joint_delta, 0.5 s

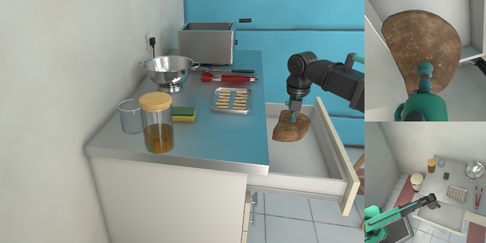R joints 2 96 74 67 0 -96 -130, 667 -21 973, 0 1 -100, -79 -62 0, 0. Torso joints 604. Camera 178 695 1440, 75 -44 -50, -53 -85 -4

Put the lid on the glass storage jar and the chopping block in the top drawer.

R540387494495495611400500
